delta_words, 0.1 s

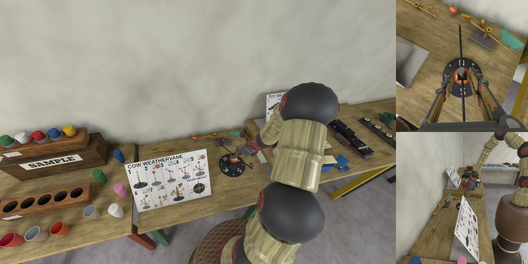R 240 841 576, -28 91 31, 73 -1 68, 41. Base. Camera 1741, 0 74 67, 100 0 0

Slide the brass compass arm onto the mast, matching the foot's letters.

R right 5 up 10 near 5 B500500500
